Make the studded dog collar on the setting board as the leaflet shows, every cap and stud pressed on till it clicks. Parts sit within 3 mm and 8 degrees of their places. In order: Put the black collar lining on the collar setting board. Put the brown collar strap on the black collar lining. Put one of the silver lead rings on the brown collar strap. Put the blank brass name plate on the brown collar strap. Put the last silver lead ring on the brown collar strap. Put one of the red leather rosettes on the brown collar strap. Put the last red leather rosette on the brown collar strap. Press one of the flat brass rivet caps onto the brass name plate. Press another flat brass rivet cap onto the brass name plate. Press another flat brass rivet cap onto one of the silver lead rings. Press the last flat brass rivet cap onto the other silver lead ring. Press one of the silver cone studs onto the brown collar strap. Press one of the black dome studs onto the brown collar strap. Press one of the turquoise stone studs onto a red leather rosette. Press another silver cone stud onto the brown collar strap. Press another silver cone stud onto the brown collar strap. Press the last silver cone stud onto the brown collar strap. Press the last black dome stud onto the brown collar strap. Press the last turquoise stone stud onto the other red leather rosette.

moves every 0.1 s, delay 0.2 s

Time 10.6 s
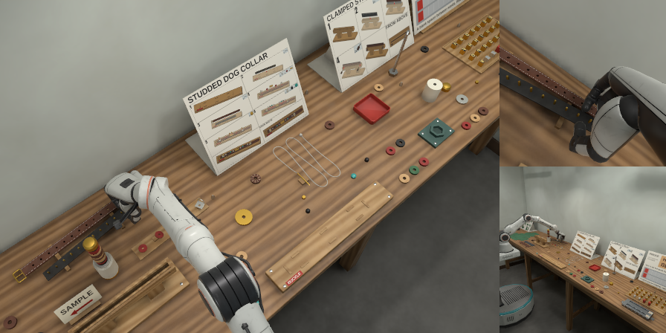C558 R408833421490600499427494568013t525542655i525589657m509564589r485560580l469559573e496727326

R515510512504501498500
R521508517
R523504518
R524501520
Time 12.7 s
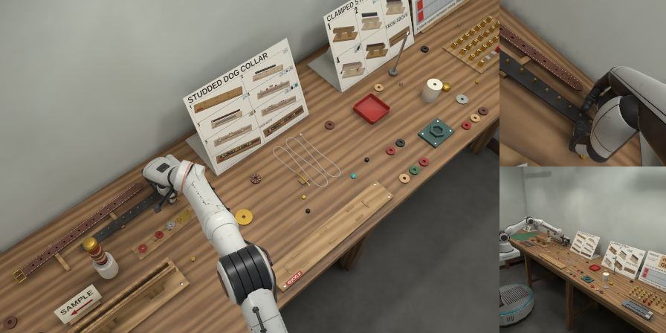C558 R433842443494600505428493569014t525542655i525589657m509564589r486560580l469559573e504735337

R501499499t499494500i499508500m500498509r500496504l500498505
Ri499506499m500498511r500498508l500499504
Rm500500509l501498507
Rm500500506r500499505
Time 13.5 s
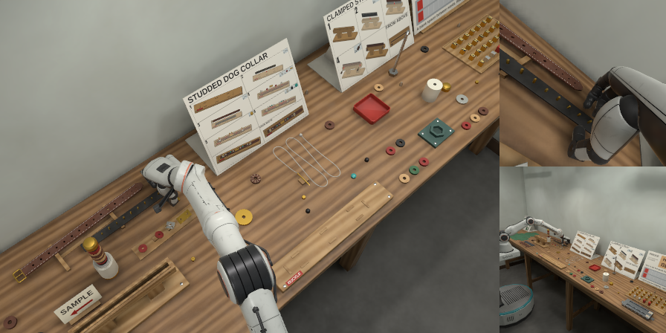C558 R433842443494600505428493568024t524535654i524598656m509562605r486556591l469556583e504735337

R500483499r500501502
R500476499
R499476497
R496476494
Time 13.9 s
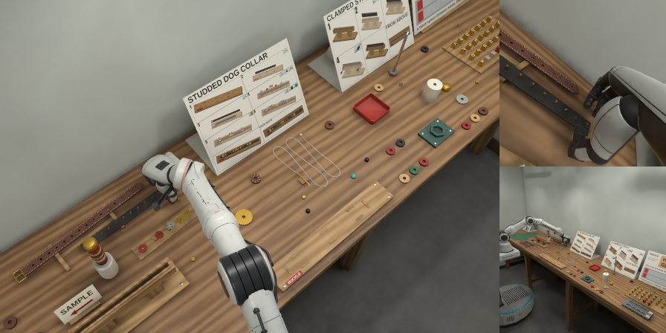C558 R432836443494600505428492569024t524535654i524598656m509562605r486557594l470556584e505732335

R492479490
R484483483499500500500
R477489475498500501500
R471494469498500501500
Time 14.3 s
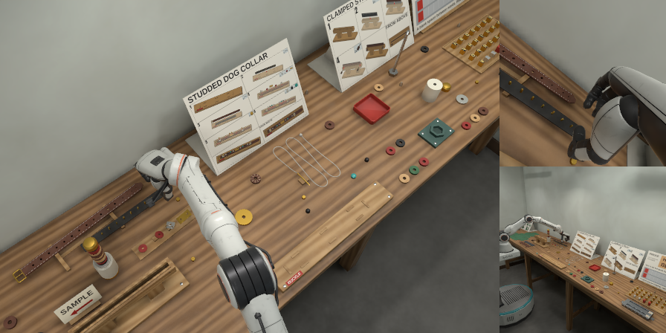C558 R429827439494600505428492569024t524535654i524598656m509562605r486557594l470556584e504727331

R469498467498500501500
R472506470
R479512477499500501500
R488516486
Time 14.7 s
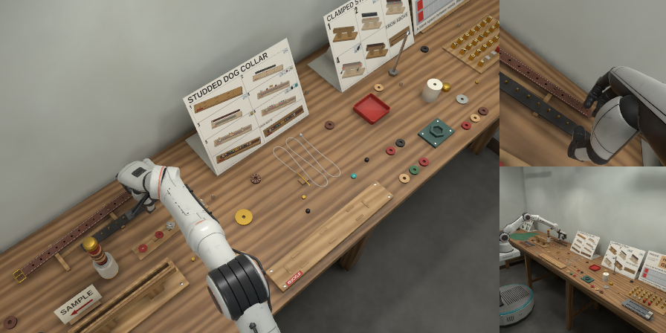C558 R416827425493600502428493569024t524535654i524598656m509562605r486557594l470556584e499723325

R495516494
R500511498
hold
hold
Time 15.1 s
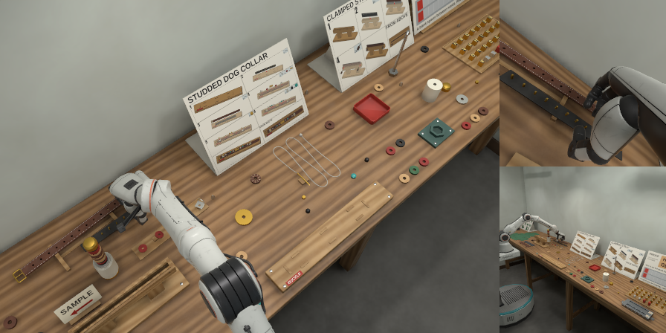C558 R412833422492600502428493569024t524535654i524598656m509562605r486557594l470556584e497725325

hold
R496503498
R492507496499500501500
R493510496
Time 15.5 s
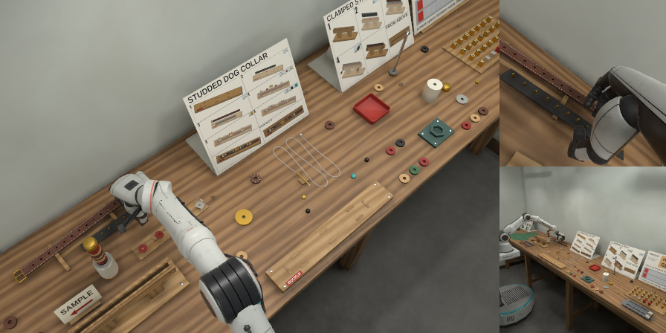C558 R412834422492600501428493569024t524535654i524598656m509562605r486557594l470556584e497725326

R497510498
R499510499
R499510499
R500505499
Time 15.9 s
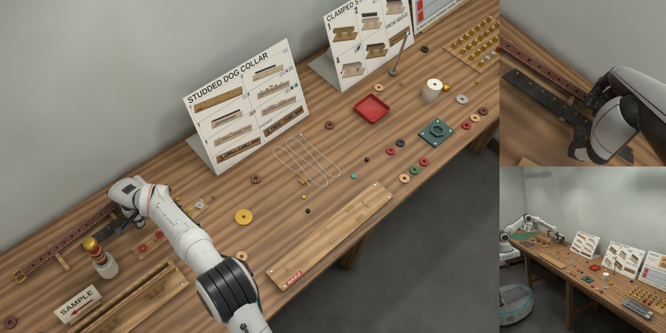C558 R409839421491600500428493569024t524535654i524598656m509562605r486557594l470556584e495728327

hold
hold
R501499500
Rt500504500i500497500
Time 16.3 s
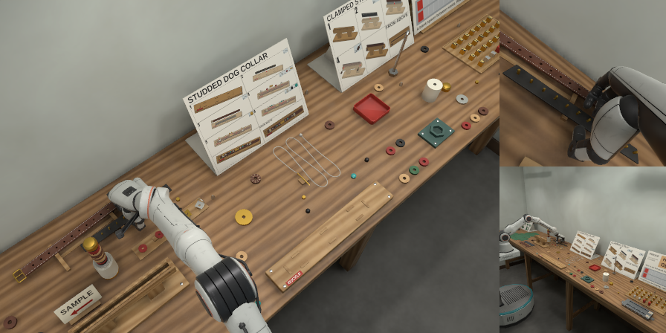C558 R409840421491600501428493569024t524535654i524598656m509562605r486557594l470556584e495729327

Rt500506500i500495500
hold
Ri501495500
Ri501495500
Rt500501500i500495500
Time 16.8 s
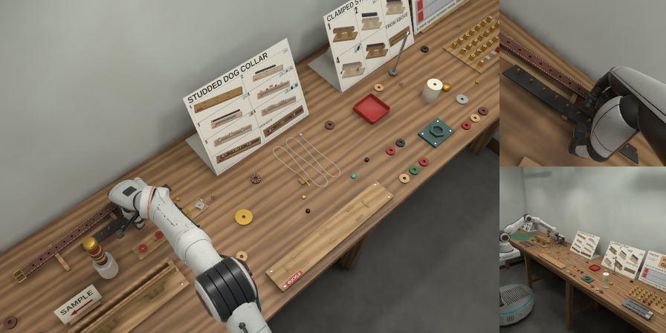C558 R409840421491600501428493569015t524540654i524593656m509562605r486557594l470556584e495729327

Rt500502500i500495500
Rt500503500i500495500
Rt500501500i500498499
Rt500505498i501494497m500500498r500500497l500500498
Rt501509496i502490495m500500495r500500496l501500496
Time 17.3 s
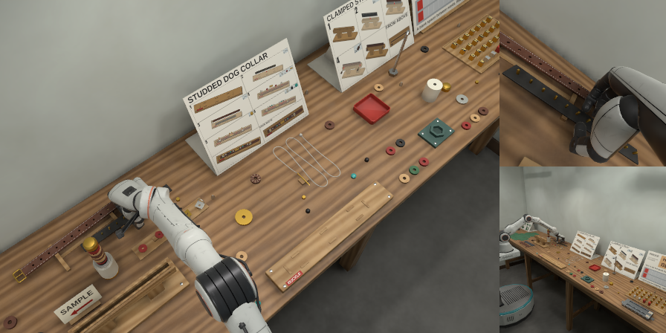C558 R409840421491600501428493569012t524541655i525588658m509562605r486557594l470556584e495729327

Rt501511496i502489494r500500496
Rt501512496i502487494m500500495r500500496l501501496
Rm500500496r500500496l501501496
Rm500500496r500501496
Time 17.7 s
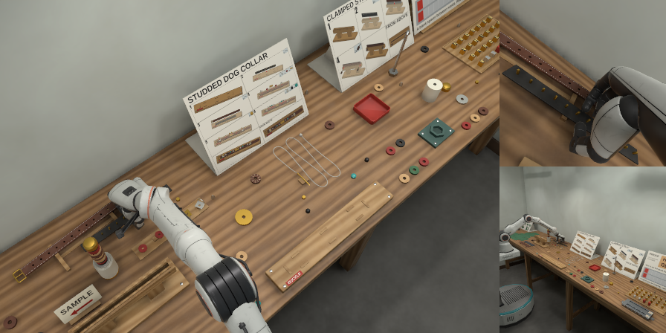C558 R409840421491600501428493569012t524541655i525588657m509562599r486557589l470556580e495729327

Rm500500496r500501496l500501497
Rm500500496r500501496l500501497
R501498499m500500496r499501496l500501497
R501491499m500501496l500501497
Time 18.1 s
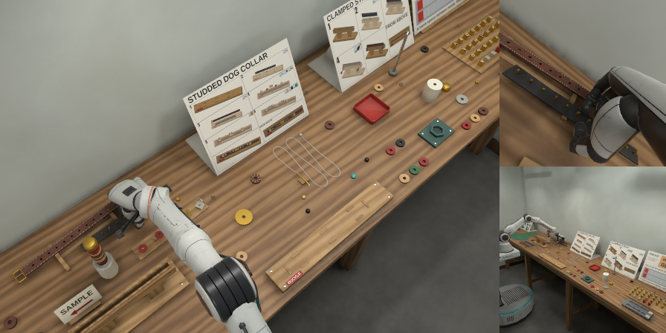C558 R409840421491600501428493569012t524541655i525588657m509562594r486558583l470558575e495729327

R501482500r499502498
R502474500t501513495m500502498l500501499
R506473500
R512476501r500502499
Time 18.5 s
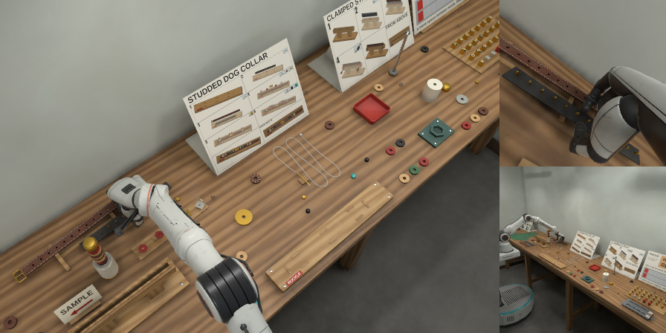C558 R409834421491600501428493569013t524541655i525588657m509563590r486559580l469559573e496726326

R520481502
R532487503
R543493505500501499500
R551497506
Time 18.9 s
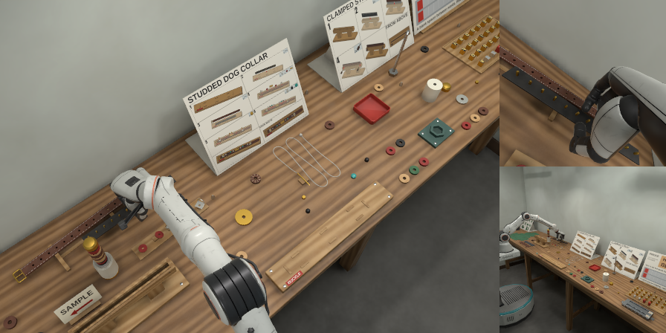C558 R418826422491600501428493569014t524541655i525588657m509564589r486561580l469559572e501719323

R555499506
R556500506
R556500506499500499500
R556500506
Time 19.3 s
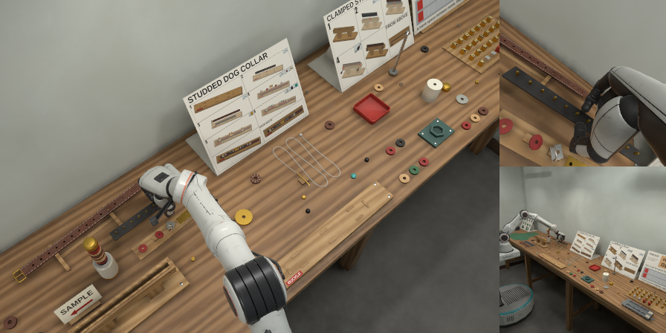C558 R440825425491600502429492570013t524541655i525588657m509564589r486561580l469559572e511713322

R555499506500501499500
R556500505
R555500503
R556501501500500498500
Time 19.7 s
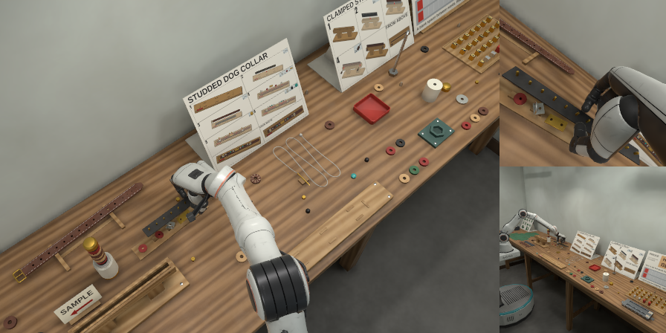C558 R464825428492600502430492571013t524541655i525588657m509564589r486561580l469559572e521710322

R556500498
R556499495
R555499493499501499500
R555499491
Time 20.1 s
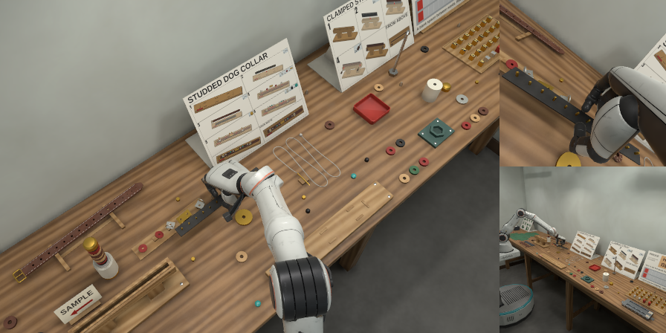C558 R488826427492600503429493570013t524541655i525588657m509564589r486561580l469559572e531707320

R554500488500500499500
R554500486500500499500
R554500484499501498500
R553500482
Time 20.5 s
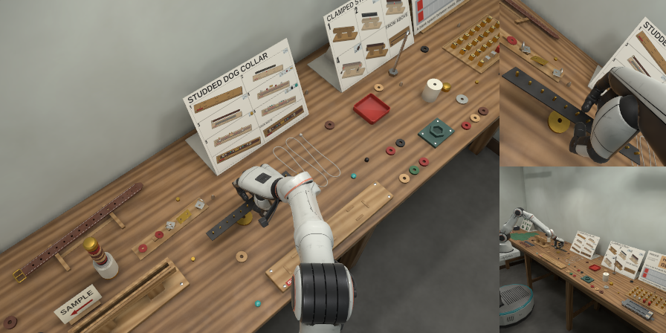C558 R512826423493600504430492571013t524541655i525588657m509564589r486561580l469559572e540704317

R552500481
R552500482500500499500
R553500482
R553499481499501499500
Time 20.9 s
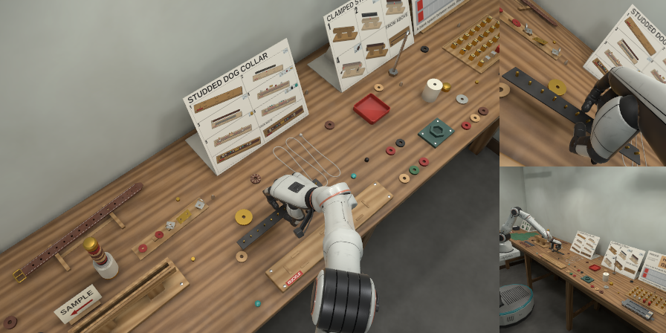C558 R535826416494600505431492572013t524541655i525588657m509564589r486561580l469559572e548702313

R552500481
R547502484
R542506486499500498500t501513494i502489495
R527512491
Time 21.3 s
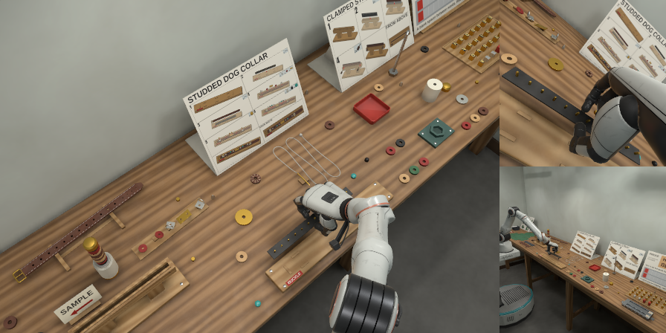C558 R557826409494600505431492572013t524541655i525588657m509564589r486561580l469559572e556702310

R511516495
R502511498
hold
R500499499
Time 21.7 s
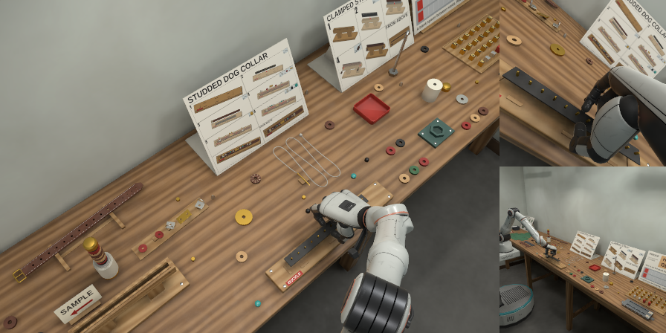C558 R565832406495600504431493572013t525541655i525588657m509564589r486561580l469559572e560704311

hold
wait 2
R498499499
hold
hold
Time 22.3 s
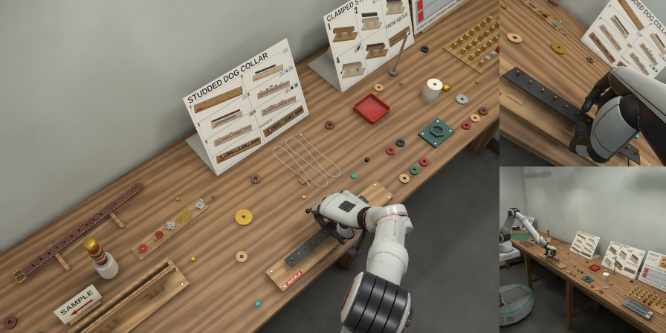C558 R565832406495600504431494572013t525541655i525588657m509564589r486561580l469559572e560704311

hold
R502503494498500502500
R505508490497499503500
R505510492
R502508497499500501500
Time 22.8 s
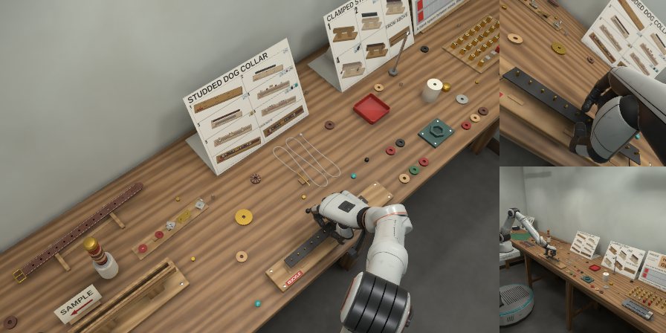C558 R565833404494600502431494572013t525541655i525588657m509564589r486561580l469559572e561705312

R499505499
hold
hold
hold
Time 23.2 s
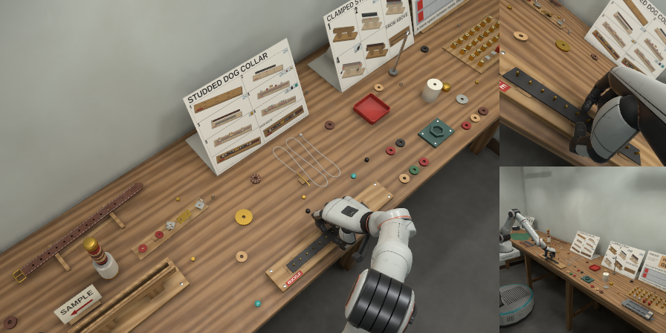C558 R566836403492600501431494572013t525541655i525588657m509564589r486561580l469559572e562706314

Rt500507498i501494498
Rt501500500i500499500
Rt500499500i500501500
Rt500498500i500502500
Rt500497500i500503500
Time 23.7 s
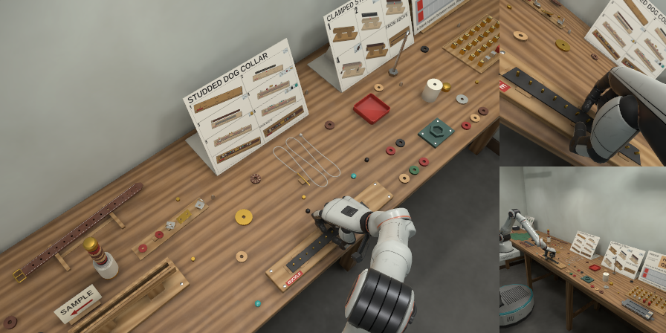C558 R566836403492600501431494572014t525541655i525588658m509564589r486561580l469559572e562706314

Rt499493500i499509499m500498507r500499502l501497504
Rt499492500i499510499m500499508r500497509l501496505
Rt499495500m500500508r500498506l500499506
Rm500500508l500499504
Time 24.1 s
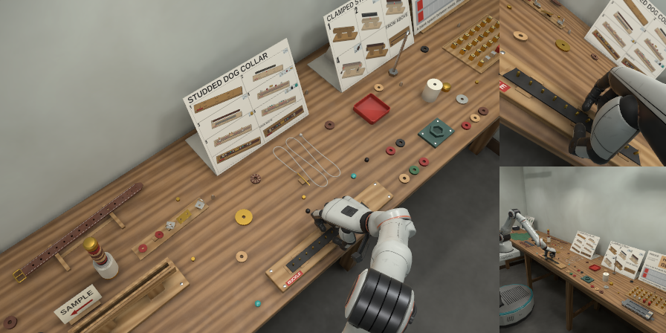C558 R566836403492600501431494572022t524536655i524595657m509563593r486560582l469557575e562706314

Rm500499507r500500503
Rt500501500m500499505l501500502
Rm500500503r500500503l501500502
R498499500502502499500r500500503l501500502
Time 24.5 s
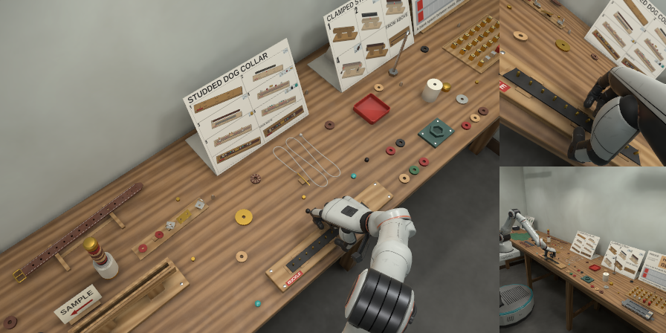C558 R566836403492600501431494572027t523532655i524600657m509562603r486558588l469556580e562706314

R495499501504505498500r500500503l500500503
R494499502504505497500
R494499503r500499502l500500502
R496499503
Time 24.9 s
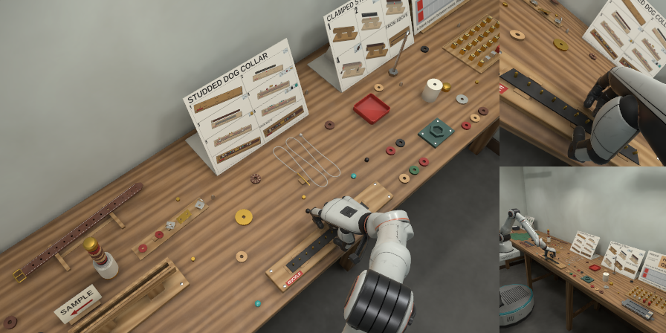C558 R565836404494600504434493575026t524534655i524600657m509562605r486558592l469556583e560704312

R496499504l501500501
R497499503
R498499501
hold
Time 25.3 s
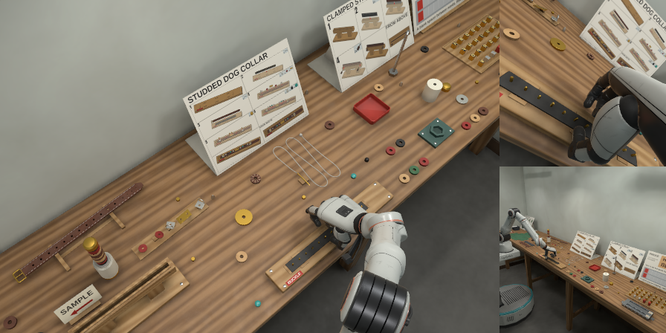C558 R563836406495600505435493576026t524534655i524600657m509562605r486557594l470556585e559704312

hold
R500497498
R502492496
R504488494
R505486493
